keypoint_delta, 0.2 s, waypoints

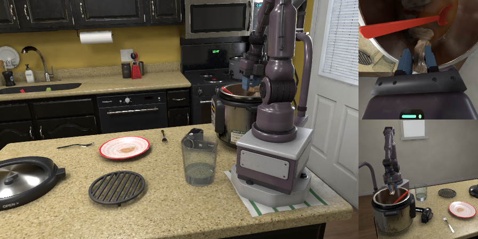R 271 248 1012, -8 100 5, 97 6 24, 30. Camera 1420, -1 35 94, 100 4 0

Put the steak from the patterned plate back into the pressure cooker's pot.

R498541507508500488499500486
